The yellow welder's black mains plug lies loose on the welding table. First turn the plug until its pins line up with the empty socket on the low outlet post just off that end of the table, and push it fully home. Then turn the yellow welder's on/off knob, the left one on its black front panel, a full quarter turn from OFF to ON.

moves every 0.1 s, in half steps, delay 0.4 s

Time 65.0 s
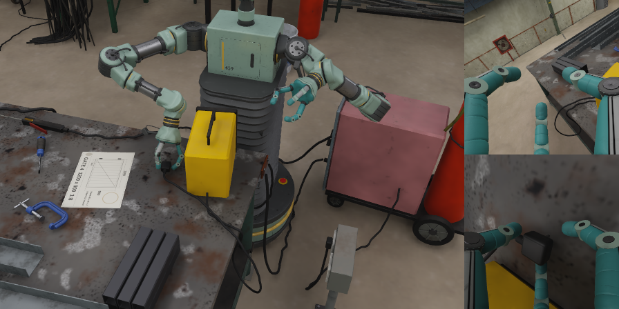C542 R436806581483583448539555574061t500461646i534519646m468518646e387728638 L541719554436507423423489563062t500539647i534481647m467481647e632757612

R506456525m500500501
R505446528
R503442530
R500444527
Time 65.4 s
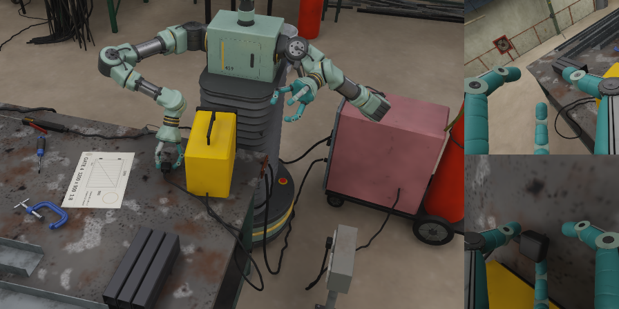C542 R436805582483583448539555574060t500462647i533519646m467519646e387728638 L541719554436507423423490563062t500539647i534481647m467481647e632757612

R498450525
R498464519
R498476511
hold
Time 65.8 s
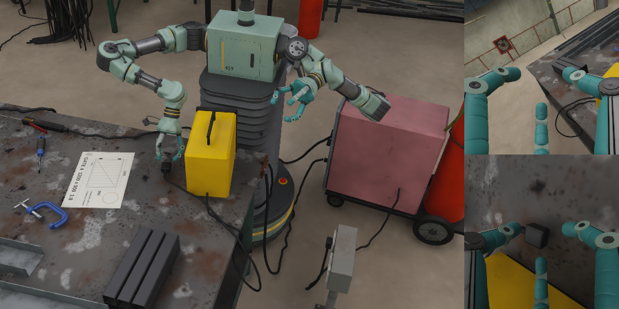C542 R437797586483583448539555574060t500462647i533519646m467519647e386723640 L541719554436507423423490563062t500539647i534481647m467481647e632757612

hold
hold
hold
hold
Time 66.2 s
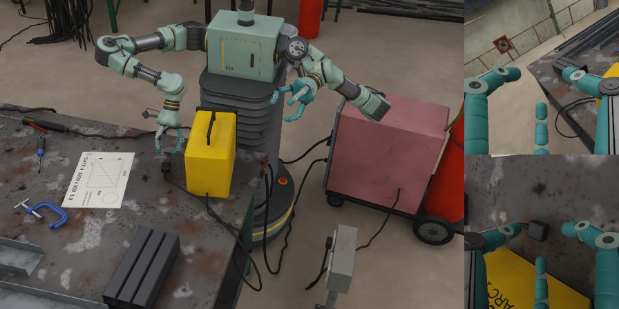C542 R437792588483583448539555574060t500462647i533519646m467519647e385719642 L541719554436507423423490563062t500539647i534481647m467481647e632757612

hold
hold
R500498500
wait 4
R500490502e503488497 L499490502e498494499
R500476502e503474497 L499476502e498480499
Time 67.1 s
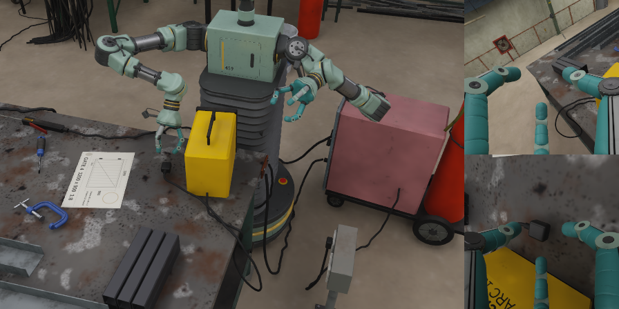C542 R437792588483583448539555574060t500462647i533519646m467519647e385719642 L541719554436507423423490563062t500539647i534481647m467481647e632757612

R500458502e503456497 L499456502e498462499
R499440502e502444500 L501440504e497446497
R499430504e500436502 L501428504e496438493
R499432504e500438500 L501432504e496438493
R499438504e500444500 L499436502e497442495
R499442502e500446498 L499440502e497444497
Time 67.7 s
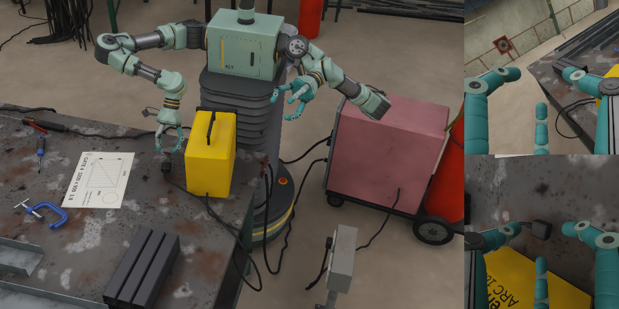C542 R437789588483583448539555574060t500462647i533519646m467519647e385716642 L541716554436507423423490563062t500539647i534481647m467481647e632755611

R498440500e500444498 L499440502e498444499
R500438500e501442498 L499436502e498442499
R500436502e501440498 L499436504e498442499
R500444502e501444496 L499442504e498446500
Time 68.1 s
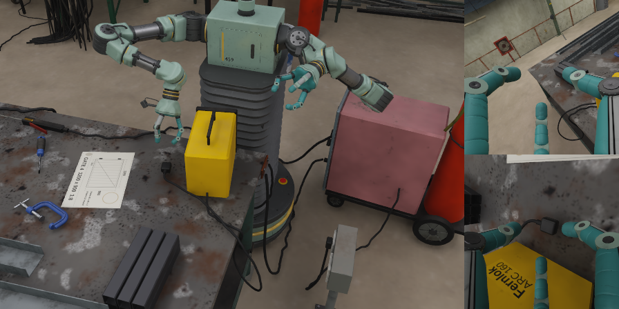C542 R437779588483583448539555574060t500462647i533519646m467519647e385706642 L541706554437507423423490563062t500539647i534481647m467481647e632745611

R499456502e501456496 L499458504e499458504
R499476502 L499476502
hold
hold
